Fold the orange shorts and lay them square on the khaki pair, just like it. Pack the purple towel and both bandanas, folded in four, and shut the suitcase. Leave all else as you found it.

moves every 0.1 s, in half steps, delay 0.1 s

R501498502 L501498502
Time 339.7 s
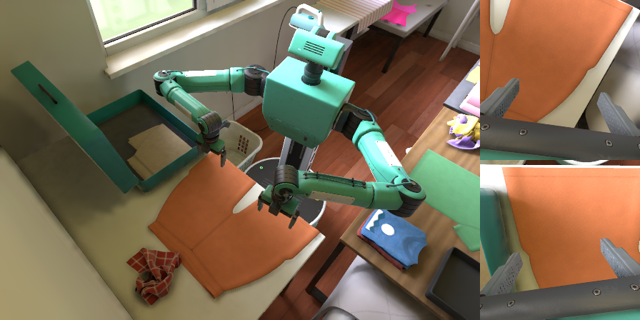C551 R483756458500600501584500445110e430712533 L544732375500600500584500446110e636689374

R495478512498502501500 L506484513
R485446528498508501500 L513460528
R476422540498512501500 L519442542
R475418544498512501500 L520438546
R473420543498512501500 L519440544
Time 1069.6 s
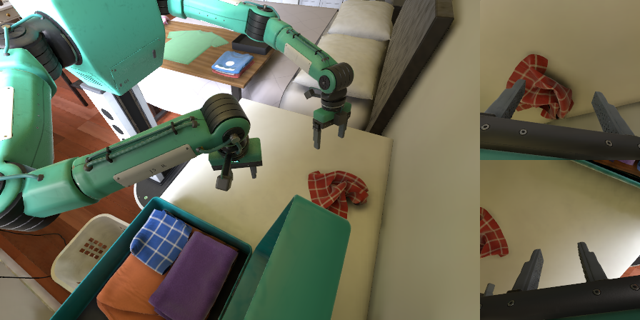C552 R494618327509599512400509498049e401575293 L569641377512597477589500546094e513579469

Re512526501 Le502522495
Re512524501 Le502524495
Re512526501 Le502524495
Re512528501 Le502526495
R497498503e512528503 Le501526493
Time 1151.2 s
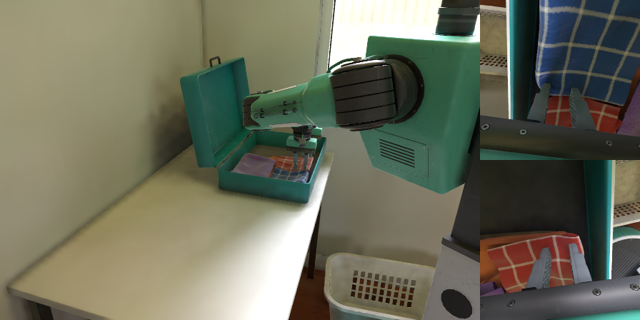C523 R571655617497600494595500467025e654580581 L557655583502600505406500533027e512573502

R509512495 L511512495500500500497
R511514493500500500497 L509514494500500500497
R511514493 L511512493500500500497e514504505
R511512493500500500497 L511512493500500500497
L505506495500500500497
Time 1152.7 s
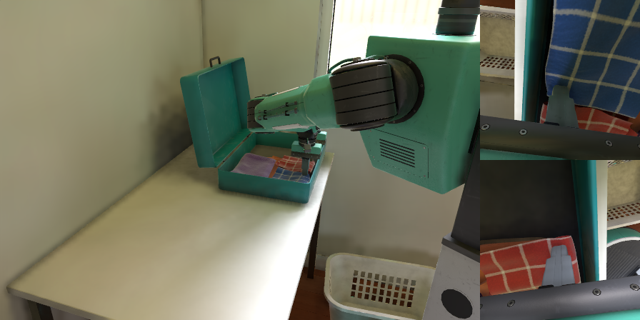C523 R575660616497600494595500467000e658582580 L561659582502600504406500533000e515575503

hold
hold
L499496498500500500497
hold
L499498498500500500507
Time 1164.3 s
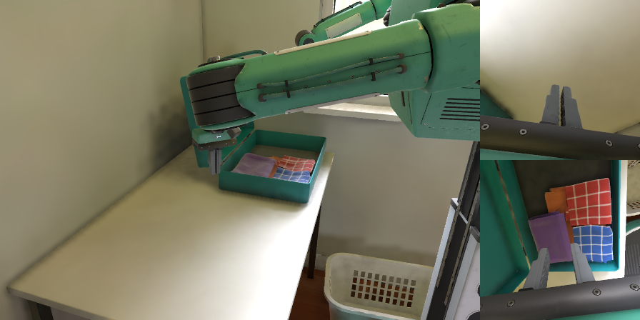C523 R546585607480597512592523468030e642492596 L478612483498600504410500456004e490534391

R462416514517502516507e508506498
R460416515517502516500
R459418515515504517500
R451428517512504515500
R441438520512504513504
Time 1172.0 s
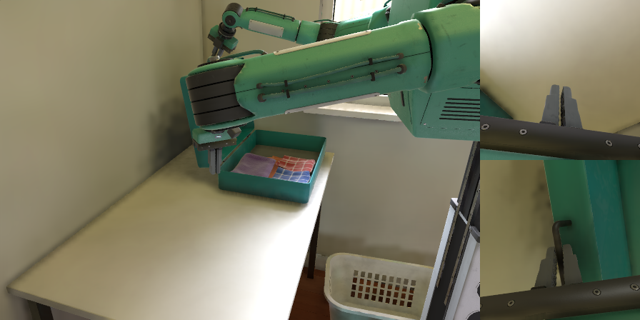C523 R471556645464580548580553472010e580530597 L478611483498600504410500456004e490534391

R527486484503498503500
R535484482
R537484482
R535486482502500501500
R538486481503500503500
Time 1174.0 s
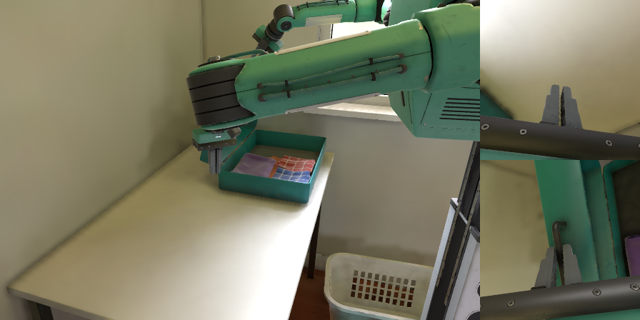C523 R513554630455573552573563475010e629504601 L478611483498600504410500456004e490534391

hold
hold
R520506490502500499500
R541514483502500501500
R553518480502498501500e536468486
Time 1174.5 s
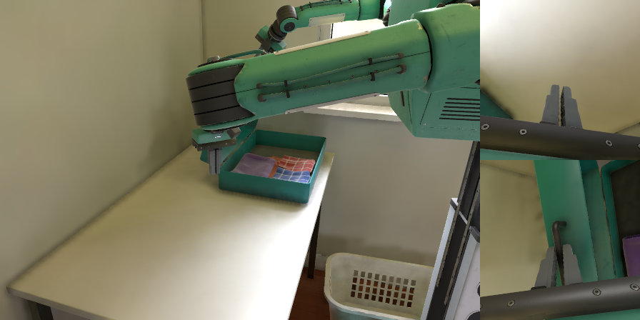C523 R516554629455572552573564475010e632501600 L478612483498600504410500456004e490534391

R551518482502498501500e538474486
R547520483501500502500
R547520483501500502500
R547522483503500503500
R545522484
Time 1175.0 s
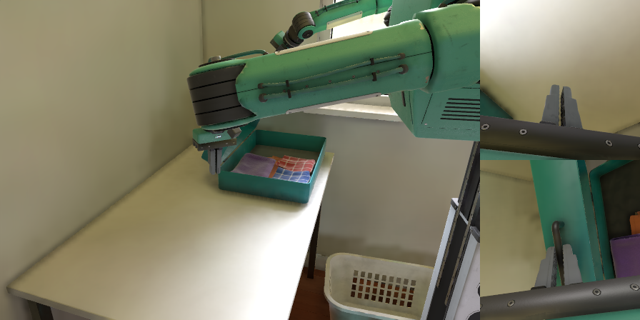C523 R529559624452570553571566475010e643492596 L478612483498600504410500456004e490534391

R545524484502498501500
R543524484501498504500
R543526484
R543526484503500503500
R541528485503500503500
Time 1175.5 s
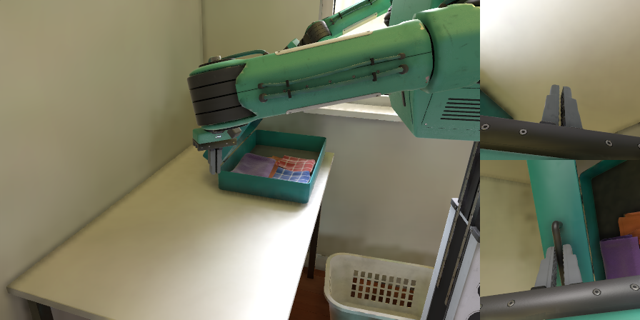C523 R541565620450568553569569476010e651485591 L478611483498600504410500456004e490534391

R540528485503500503500
R540530485503500503500
R540530485
R538532486503500503500
R538532486e523518494
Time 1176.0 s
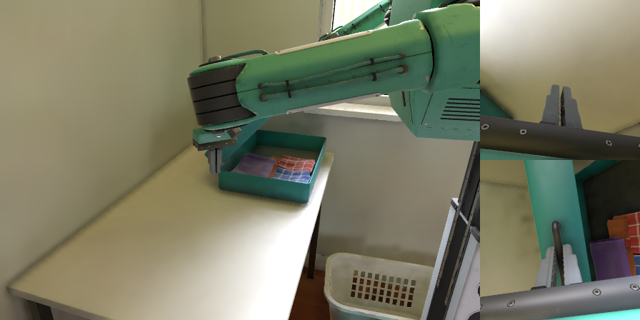C523 R552573616448566554566571477010e657483587 L478611483498600504410500456004e490534391

R536534486501500504500e521520494
R536534488501500504500
R534536489503498503500
R532534489503500503500
R532536489501500504500
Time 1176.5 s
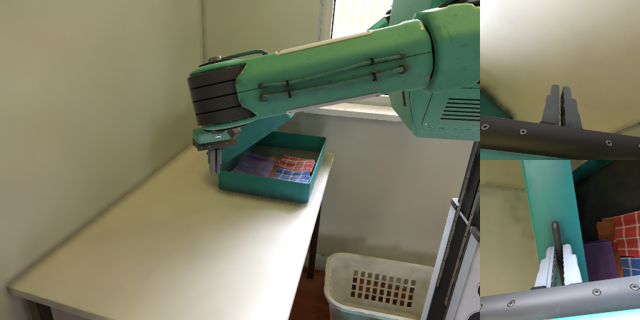C523 R561581613446564555564573479010e663487585 L478611483498600504410500456004e490534391

R532538489501500504500
R530538490503500505500
R530540490
R528540490501500504500e510530499
R528540490501500504500e514534496
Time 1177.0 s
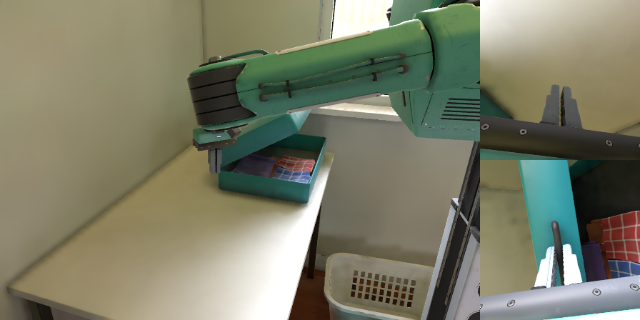C523 R570593610444561556562576479010e666493584 L478611483498600504410500456004e490534391

R527540491501500504500e510536497
R527542491501500504500e506530500
R525542491501500504500e499528504
R523544492501500504500e496528507
R523544492501500504500e483522515
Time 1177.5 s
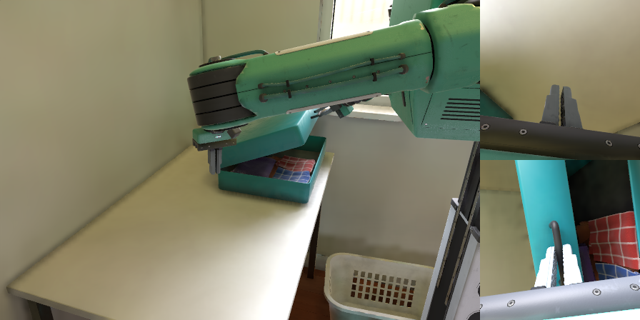C523 R577603607442558557559578480010e669501583 L478611483498600504410500456004e490534391

R521544492501500504500e466514526
R521546494501500504500e453510533
R519546495501500504500e438512539
R517548495501500504500e419514547
R517546495501500504500e396516551
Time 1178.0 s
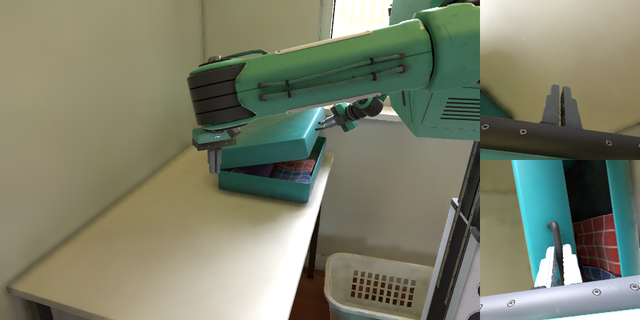C523 R582617605439555557556581482010e660506590 L478611483498600504410500456004e490534391

R514540496501500504500e398516546
R512534497e415524531
R510526497e433524520
R510526497501500502500
R508526498501500504500
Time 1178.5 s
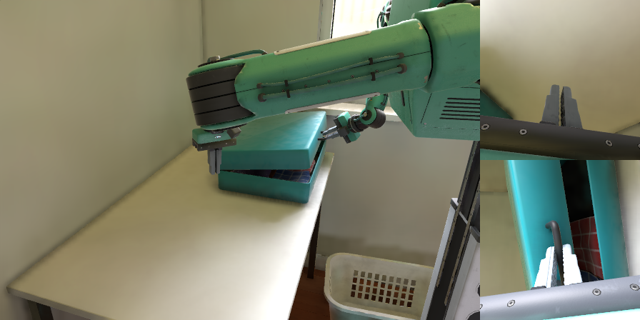C523 R585627604438554557554582482010e638510599 L478612483498600504410500456004e490534391

R508528498
R508528498501502502500
R508526498e461532502
R506516498501500502500e482520501
hold
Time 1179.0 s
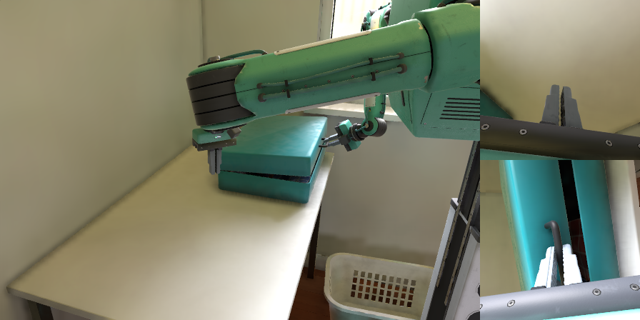C523 R587635604437552558553583483010e624518602 L478612483498600504410500456004e490534391

hold
hold
R504500501500502500500
R505504503501502502500
R507508502
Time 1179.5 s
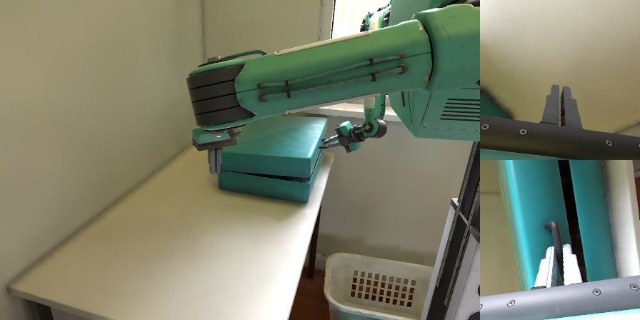C523 R587636604437551558552584483010e623520602 L478611483498600504410500456004e490534391

R507510502
R507510502e498510499
R507510502499502502500e499512498
R507510502e498512499
R507510502501502502500e494512500
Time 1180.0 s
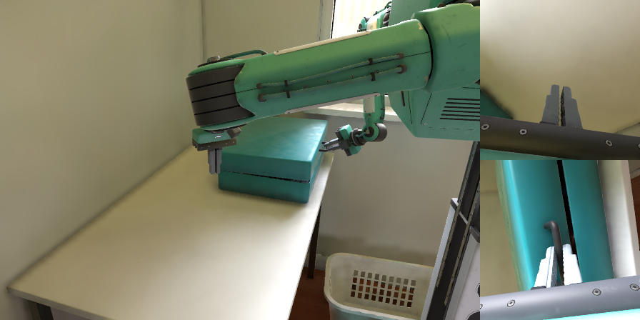C523 R587639604436550558551584483010e620523602 L478611483498600504410500456004e490534391

R505510503e496512499
R505510503e496510499
R505510503e498510499
R507510502e498510499
R507512502e498510499
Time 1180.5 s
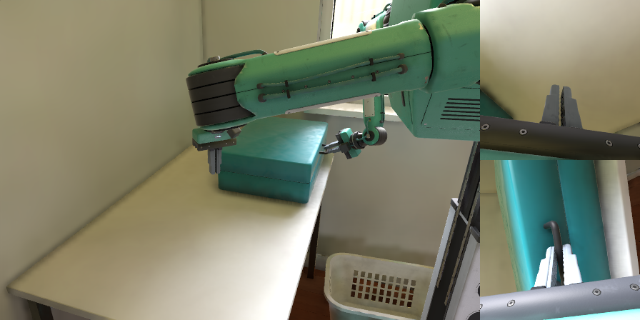C523 R588642604435549558550585484010e619527602 L478611483498600504410500456004e490534391

R507512502498502499500
hold
hold
R505504503 L502498501500500500513
R503500503497502497520 L502496499500500500526
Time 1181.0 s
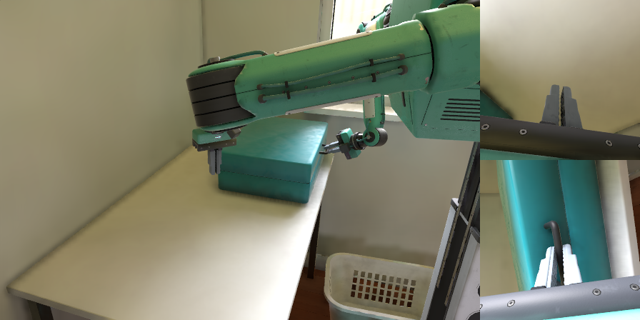C523 R588642604435548559548586484010e619528602 L478612483498600504410500456006e490534391

R503498503 L502496499
hold
hold
R504494493 L501498496500500500513
R516484481
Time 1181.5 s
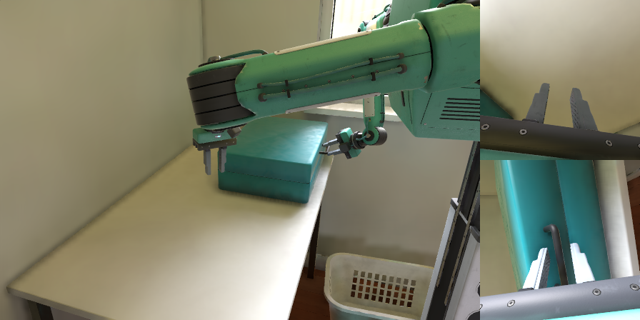C523 R588642605436549559549585483030e620527602 L478611483498600504410500456030e490534391

R531476471e523484500 L501498498500500500514
R538472465e525484500
R541468466500500500514e521480501 L503498497500500500513
R530448471
R521426478500500500532 L501498498500500500513
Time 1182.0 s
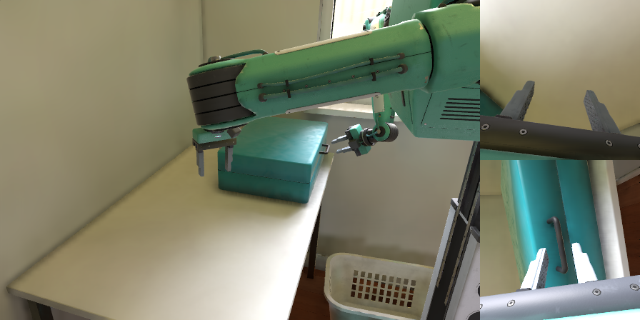C523 R596635597436550559550585482043e624524602 L478611483498600504410500456070e490534391

R516406483
R517396485500500500523 L501498498501500502514
R513394488
R507402494501498502523 L501498498502500499513
R501422498 L501498498
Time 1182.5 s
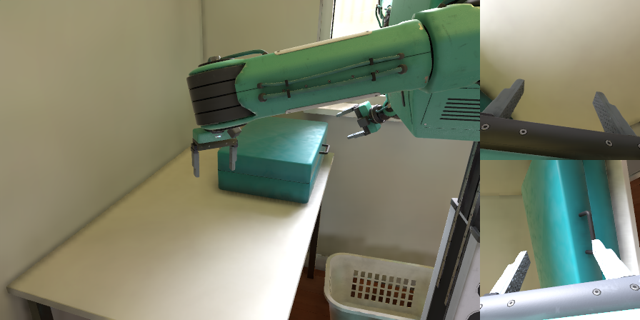C523 R599610594437550559550585482098e634501600 L478611483497600504410499456107e490534391

R499444498 L501500498500500500500
R499470498
hold
hold
hold
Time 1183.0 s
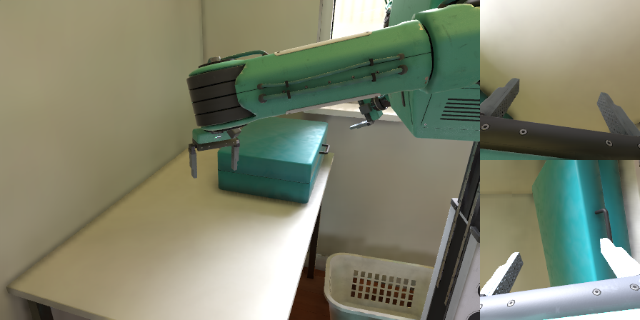C523 R599600594436550558550585482110e638487596 L478612483498600504410500456110e490534391

hold
hold
L501498496
R501500498
hold
L503498497
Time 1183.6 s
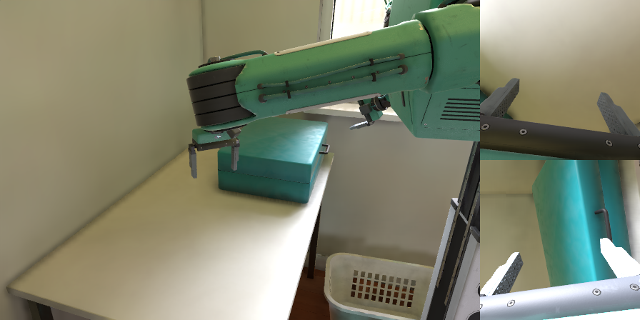C523 R599601594436550558550585482110e638488596 L478612483498600504410500456110e490534391

hold
hold
L500488471502516499500
L501478444504532499500
L500474430506538500500
R503496495 L504474429506538500500
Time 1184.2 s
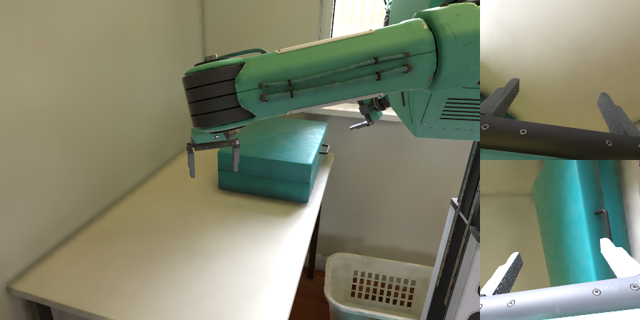C523 R599601594436550558550585482110e638488596 L478609476499600506405500470110e490533384

L502476431504538499500e498478432
L503476433504540499500e501478435
L501476435504540499500e505478432
L503474433504538499500
L502474431504538499500
